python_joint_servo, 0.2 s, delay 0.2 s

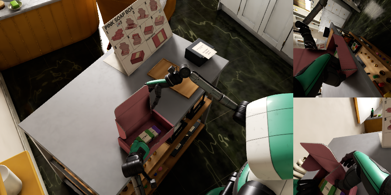R joints 43 19 -11 88 64 -71 32, 618 -93 881, -13 82 -56, 99 8 -11, 52, tips 14 11 124, 21 77 125, 4 77 125, -12 79 121, -27 80 109. L joints 32 31 -24 111 57 -71 -65, 530 99 787, 48 0 -88, 0 100 0, 3, tips 13 -37 123, 24 -54 124, 5 -57 125, -13 -59 121, -28 -88 110. Torso joints 178. Base. Camera 172 475 1904, 36 -47 -81, -80 -60 -1
right.servo_j([0.758, 0.339, -0.184, 1.544, 1.122, -1.245, 0.553])
right.gripper.move(0.052)
right.move_thumb(0.014, 0.011, 0.124)
right.move_index(0.021, 0.077, 0.125)
right.move_middle(0.004, 0.077, 0.125)
right.move_ring(-0.012, 0.079, 0.121)
right.move_little(-0.027, 0.080, 0.109)
left.servo_j([0.560, 0.538, -0.426, 1.929, 0.987, -1.237, -1.143])
left.gripper.move(0.003)
left.move_thumb(0.013, -0.037, 0.123)
left.move_index(0.024, -0.054, 0.124)
left.move_middle(0.005, -0.057, 0.125)
left.move_ring(-0.013, -0.059, 0.121)
left.move_little(-0.028, -0.088, 0.110)
torso.move(0.178)
base.move(0.000, 0.000, 0.000)

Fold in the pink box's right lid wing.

right.servo_j([0.854, 0.290, -0.215, 1.390, 1.079, -1.182, 0.518])
right.gripper.move(0.036)
right.move_thumb(0.017, 0.018, 0.124)
right.move_little(-0.028, 0.081, 0.109)
left.servo_j([0.554, 0.531, -0.441, 1.889, 0.985, -1.228, -1.165])
left.gripper.move(0.000)
left.move_thumb(0.020, -0.071, 0.105)
left.move_index(0.020, -0.039, 0.117)
left.move_middle(0.005, -0.046, 0.120)
left.move_ring(-0.012, -0.055, 0.120)
left.move_little(-0.028, -0.089, 0.110)
torso.move(0.177)
